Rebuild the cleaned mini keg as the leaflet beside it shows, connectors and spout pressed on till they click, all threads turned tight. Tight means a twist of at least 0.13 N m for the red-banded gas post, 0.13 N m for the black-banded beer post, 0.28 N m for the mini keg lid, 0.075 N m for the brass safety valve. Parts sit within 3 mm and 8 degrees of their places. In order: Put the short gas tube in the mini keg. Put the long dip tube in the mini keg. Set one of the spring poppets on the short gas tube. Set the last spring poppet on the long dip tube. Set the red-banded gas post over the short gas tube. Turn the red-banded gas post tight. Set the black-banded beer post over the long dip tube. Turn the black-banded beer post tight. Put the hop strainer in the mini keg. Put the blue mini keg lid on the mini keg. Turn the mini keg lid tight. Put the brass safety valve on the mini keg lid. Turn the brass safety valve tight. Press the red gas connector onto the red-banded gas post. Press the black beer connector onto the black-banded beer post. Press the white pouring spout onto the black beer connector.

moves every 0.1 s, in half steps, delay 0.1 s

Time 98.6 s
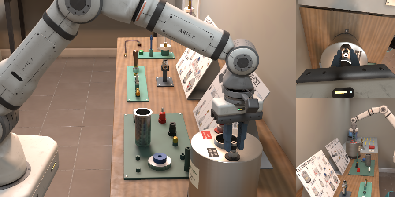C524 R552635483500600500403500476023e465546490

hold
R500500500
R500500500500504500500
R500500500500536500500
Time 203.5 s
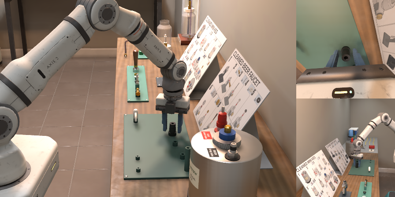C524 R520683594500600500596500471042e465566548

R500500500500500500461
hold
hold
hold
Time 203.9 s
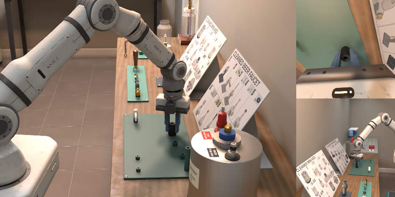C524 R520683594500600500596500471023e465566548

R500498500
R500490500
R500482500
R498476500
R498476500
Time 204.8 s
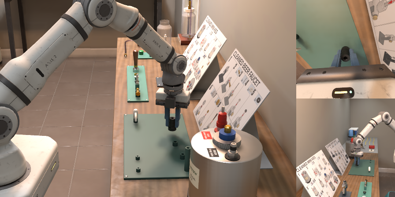C524 R520678594500600500596500471023e464563547

R502474490
R505444480
R512418457
R518408437
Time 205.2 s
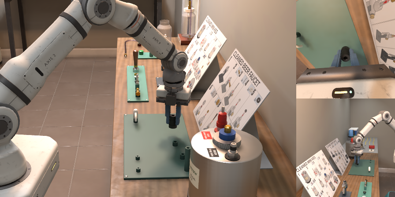C524 R521673592500600500596500471023e462560544

R521406423
R523410415
R525414411
R526418409
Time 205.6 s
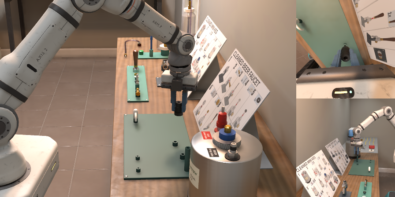C524 R525654577500600500596500471023e458549532

R526420407
R526424405
R526426403
R528428401
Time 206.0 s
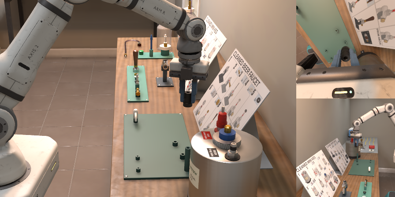C524 R531637558500600500596500471023e454541520

R528432399
R530436397
R530440395
R530444393
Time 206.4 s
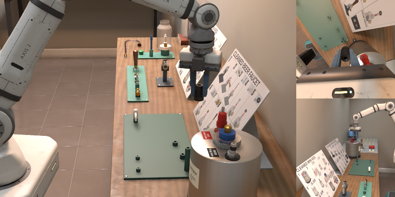C524 R537622537500600501596500471023e451537510

R530448391
R532454387
R532466385
R533478383
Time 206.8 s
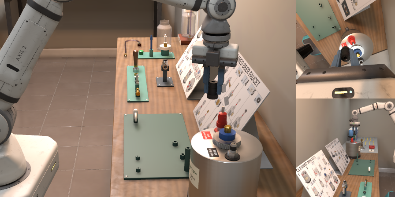C524 R543611514500600501596500472023e452537502

R532500387
R530526393498500500500
R523558419
R516576447
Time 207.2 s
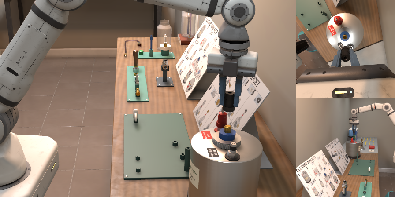C524 R550611490500600501596500472023e458540493

R507568476
R502546492
R498522500
hold
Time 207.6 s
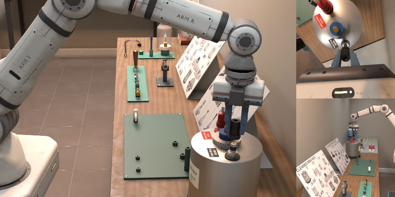C524 R552625483500600500596500471023e462544490

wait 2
R500500500
R500504500
R500512500
R500520502
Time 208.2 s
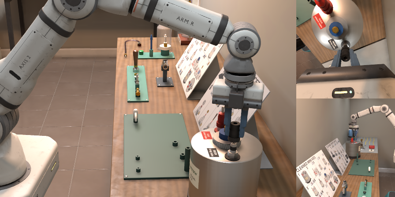C524 R552626483500600500596500471023e462544490

R500522502
R500522500
R500522500
R500522500
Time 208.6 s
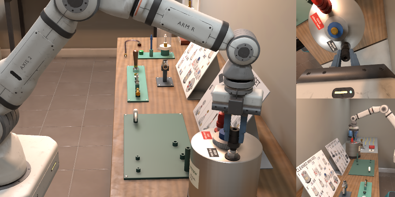C524 R552630483500600500596500471023e463544490

R500528500
R500530500
R500534500
R500536500
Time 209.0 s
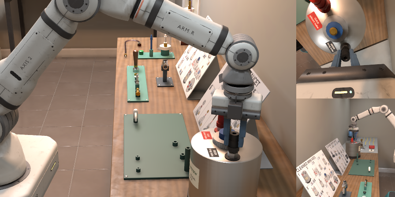C524 R552632483501600500596499471023e464545490

hold
R498522500
R498514500
R498506500
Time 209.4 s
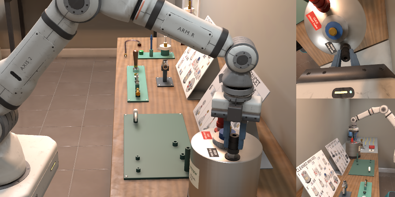C524 R552634483501600500596499471023e464545490

R498496500
R498492500
hold
hold
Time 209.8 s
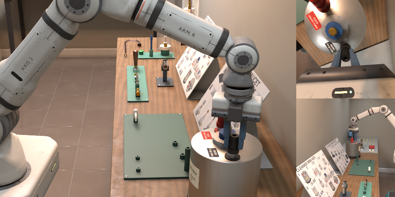C524 R552634483500600500596500471023e464545490

R498496500500500500513
R498494500
R498470500
R500444502
R498426506
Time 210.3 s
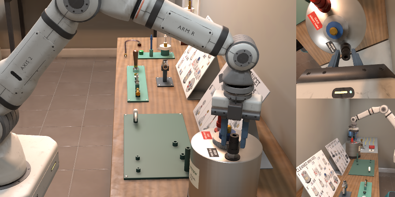C524 R552631483500600500596500471036e463545490

R493422516
R476438547500498500500
R461460580500494500500
R450486604500492500500
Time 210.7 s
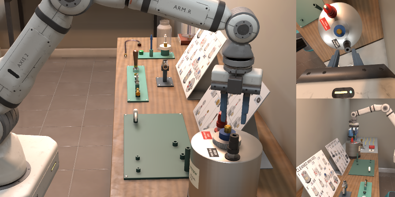C524 R550616487500600500596500472036e458541492

R446504614500492500500
R445518616500490502500
R443526616500490502500
R445530616502492500500
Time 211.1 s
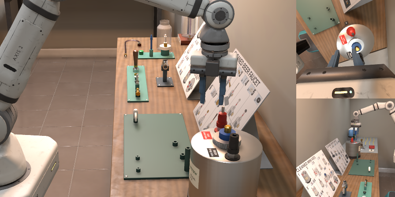C524 R538617513500600499598500479036e448534503

R445534616502492500500
R444536614502492500500
R446540614500492500500
R446540612500492500500
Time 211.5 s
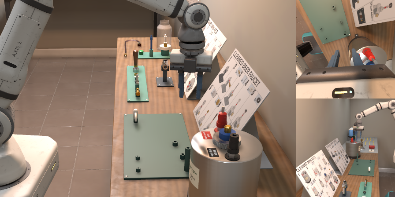C524 R527623534500600500599500484036e444533509

R446542612502492502500
R446544612502492502500
R446546612502492500500
R446548612502492500500
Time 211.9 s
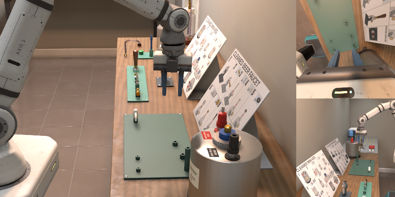C524 R516632558500600499599500490036e442534518

R446550610502492500500
R448552608502492500500
R448552608500492500500
R450554608500492500500
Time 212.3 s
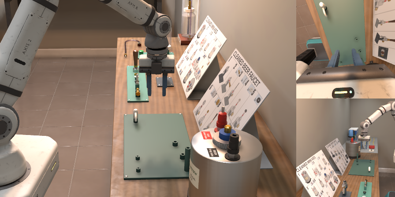C524 R505643581500600500600500496036e442538529

R450558608502492500500
R450562606502492502500
R450562600502492502500
R459560586502494500500
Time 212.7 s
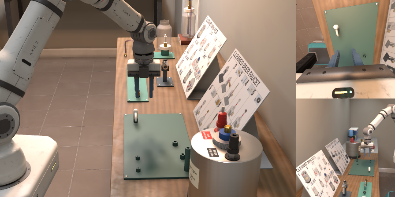C524 R494655604500600499600500501036e443546544

R469554565502494500500
R481538537
R493522516
R498508504
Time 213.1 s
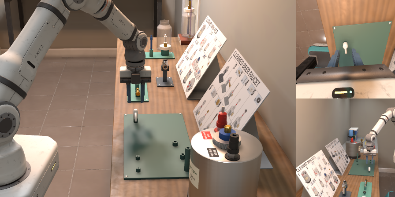C524 R487667618500600500600500506036e444555556

hold
hold
hold
hold
R502518498
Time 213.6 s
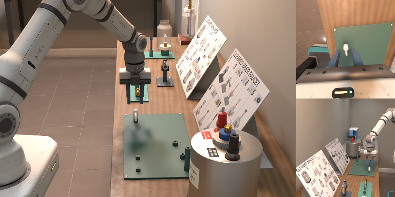C524 R487667618500600500600500505036e444555556

R502536496
R500548496
R498546498
R498540500
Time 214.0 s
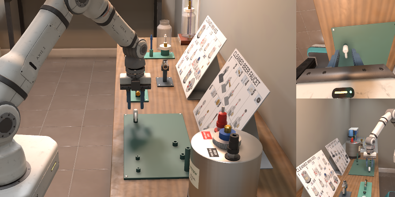C524 R487673618500600500600500505036e445557557

R500532500
R500518500
hold
hold
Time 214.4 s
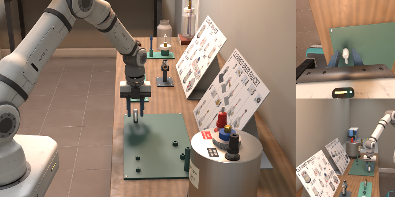C524 R487680618500600500600500505036e447561560

R500500500500500500464
hold
hold
hold
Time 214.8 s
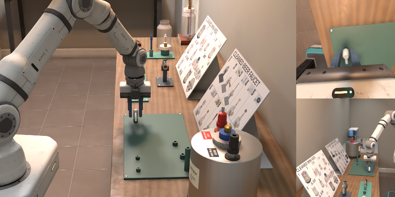C524 R487680618500600500600500505022e447561560

hold
hold
R500496500
R500488500
R500476500
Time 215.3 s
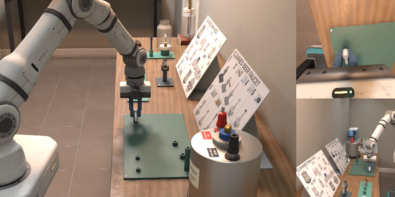C524 R487680618500600500600500505016e447561560

R500470500
R500468500
R500478500
hold
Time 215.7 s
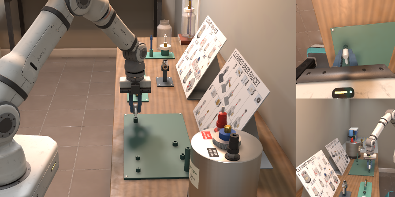C524 R487675618500600500600500505016e446558558

hold
hold
R507478482
R518456461
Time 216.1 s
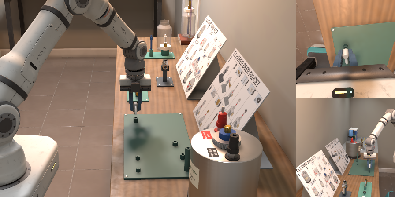C524 R487673617500600500600500505016e445557557

R531438435
R541436414
R546436402498500500500
R548440398
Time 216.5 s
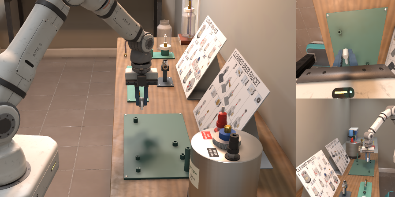C524 R494661603500600501600500505016e445549547

R548444398
R550446398
R550446398
R550448396
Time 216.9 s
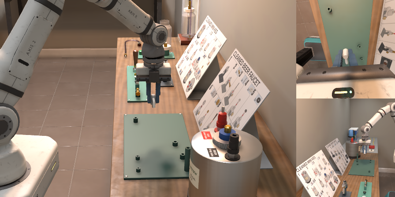C524 R504649582500600500600500506016e445541533

R550448396
R550450396
R550452394
R550454394498500498500
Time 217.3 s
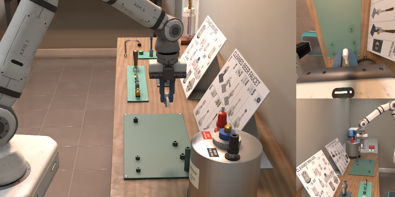C524 R515638560500600501600500506016e444536521

R550454394
R550454394
R552456394
R552458394
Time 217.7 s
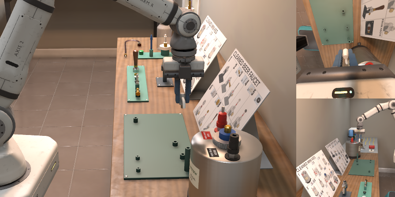C524 R526629537500600500600500506016e444534511

R552460392
R552460392
R552464392
R552468392498500500500
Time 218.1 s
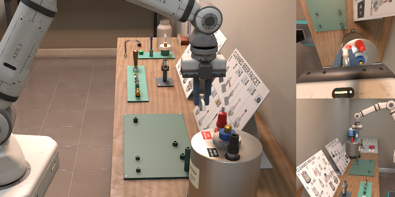C524 R538619512500600501600500506016e449535501

R552470390
R552476390
R546490400
R539504418
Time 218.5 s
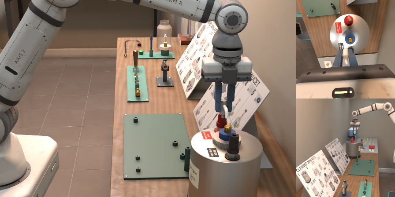C524 R547615492500600500600500506016e455538495

R524512451
R511514478
R502510496
R500504500
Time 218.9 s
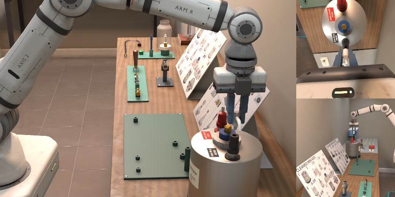C524 R552617483500600500600500506016e460542490

hold
hold
R500506502
R500514502
R500520500
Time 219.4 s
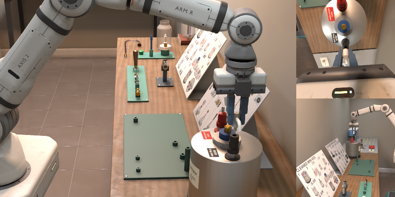C524 R552618483500600500600500506016e461543490

R500522500
R500522500
R498520500
R500520500
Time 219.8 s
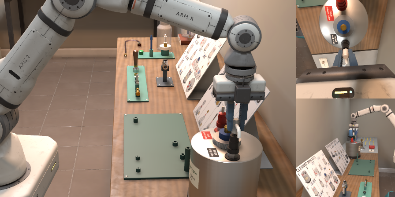C524 R552622483500600500600500506016e462543490

R500520500
R500526500
R500534500
hold
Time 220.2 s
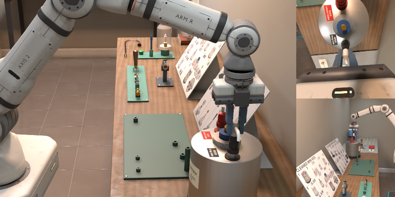C524 R552624483501600500600499506016e462543490

hold
R500524500
R500514500
R500504500
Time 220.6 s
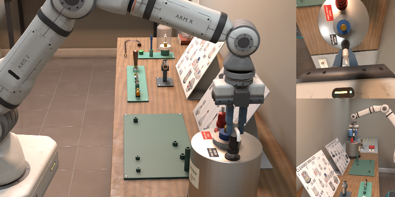C524 R552624483501600500600499506016e462543490

R500494500
R500492500
hold
hold
R500496500500500500514
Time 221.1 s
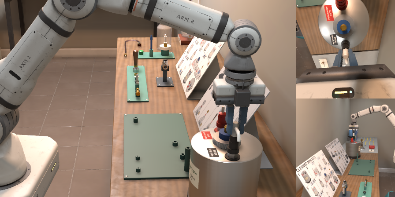C524 R552624483500600500600500506016e462544490

hold
R500478500
R498458500
R496438500
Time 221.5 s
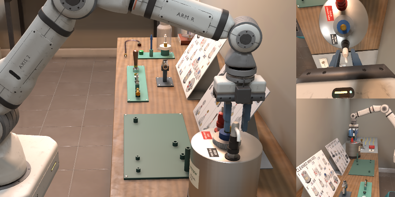C524 R552621483500600500600500506030e462543490

R492430500
R478432503
R460440504
R442452504
